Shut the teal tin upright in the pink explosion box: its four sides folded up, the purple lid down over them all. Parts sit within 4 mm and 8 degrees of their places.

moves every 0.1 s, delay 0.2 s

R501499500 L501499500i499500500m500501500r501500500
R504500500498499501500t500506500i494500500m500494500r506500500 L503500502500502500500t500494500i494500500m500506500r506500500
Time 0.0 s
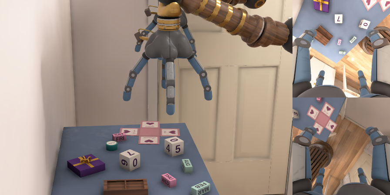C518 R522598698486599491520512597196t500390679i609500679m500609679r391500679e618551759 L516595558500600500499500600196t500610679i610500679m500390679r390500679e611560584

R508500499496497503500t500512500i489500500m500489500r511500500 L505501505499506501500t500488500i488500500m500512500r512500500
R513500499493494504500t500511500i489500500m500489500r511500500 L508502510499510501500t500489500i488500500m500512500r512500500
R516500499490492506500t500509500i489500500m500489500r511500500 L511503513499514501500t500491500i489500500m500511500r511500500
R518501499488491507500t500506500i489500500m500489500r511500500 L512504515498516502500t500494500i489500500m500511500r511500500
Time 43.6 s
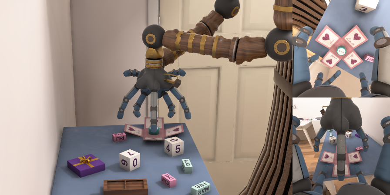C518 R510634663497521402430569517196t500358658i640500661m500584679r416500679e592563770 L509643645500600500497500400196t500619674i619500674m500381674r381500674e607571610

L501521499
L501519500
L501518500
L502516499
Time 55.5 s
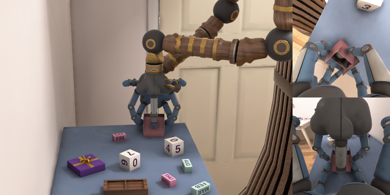C518 R509639650497521402430569517186t500358658i640500661m501563679r435499680e589566758 L509647645500600500497500400048t500535679i554500680m500468678r446499680e607571610

Lt500499500m500498501
R501500500 L501501500t500501500m500502500
R501502499 L501501500t500502500i501500500m500502499r499500500
R501503499 Lt500503500i502500500m500501499r498500500
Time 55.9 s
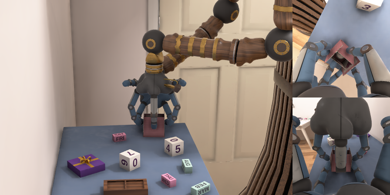C518 R509639650497521402430569517184t500358658i640500661m501562679r437498679e589566759 L509647645500600500497500400050t500535679i554500680m500465679r446499680e607571610

R501503500 L501495499t500503500i503500500m500499499r497500500
R501503500 L501485499t500505500i504500500m500495500r496500500
L500477499t500513500i507500499m500484500r493500499
R502500499 L500473498t500517500i511500499m500478501r489501499
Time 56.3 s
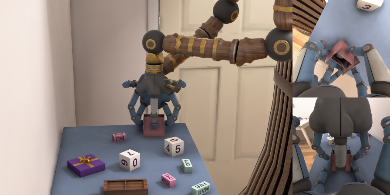C518 R509641650497521402430569517184t500358658i640500661m502561679r437498679e588567757 L510647645500600500497500400051t500538679i555500680m500467678r445499680e607571610

L497475491t500519500i515500499m500476501r485501499
L492481480t500513499i511500499r489501499
L486488468t500507500i505500500r495500500
L483494460i499500500m500496500r501500500
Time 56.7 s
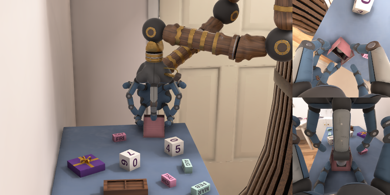C518 R510641650497521402430569517184t500358658i640500661m502561679r437498679e588567757 L509636643500600500497500400088t500555679i566500679m500447679r434500679e608571610

L481497456i496500500r504500500
L479498456500499501500i495500500r505500500
L476498458500495503500i495500500r505500500
L475500462500489505500i495500500r505500500
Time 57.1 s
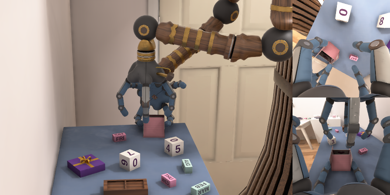C518 R509641650497521402430569517184t500358658i640500661m502561679r437498679e588567757 L501633627501600501497501400104t500562679i570500679m500438679r430500679e604571609

L473500464500486506500i496500500r505500500
L471500465499485507500
L471501466499484507500
L471501465500484507500
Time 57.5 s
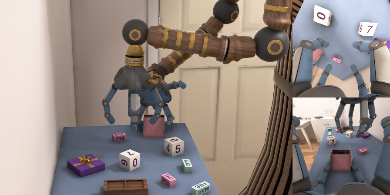C518 R509641650497521402430569517184t500358658i640500661m502561679r437498679e588567757 L489633609495600501510502401104t500562679i564500679m500438679r436500679e597571609

L471501466500484507500
L471501466500484508500
L471500468500485508500
L474500469500486507500
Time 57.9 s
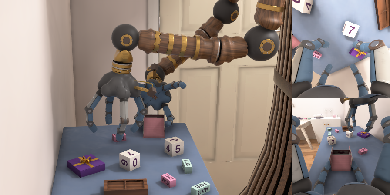C518 R509641650497521402430569517184t500358658i640500661m502561679r437498679e588567757 L475634594485599499534504406104t500562679i563500679m500438679r438500679e589570608

L478500475500488505500
L485500482500491504500
L491499489499494503500
L497499496
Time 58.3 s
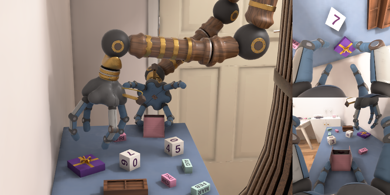C518 R509641650497521402430569517184t500358658i640500661m502561679r437498679e588567757 L463634580477597496552509415104t500562679i563500679m500438679r438500679e581569607

L500499500500500501500
hold
hold
hold
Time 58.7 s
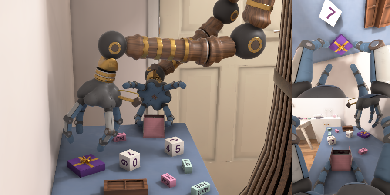C518 R509641650497521402430569517184t500358658i640500661m502561679r437498679e588567757 L460634577475597495556510418104t500562679i563500679m500438679r438500679e580568606

L501499501
hold
L501499501
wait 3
L499505500501500496500
L497511499502500492500
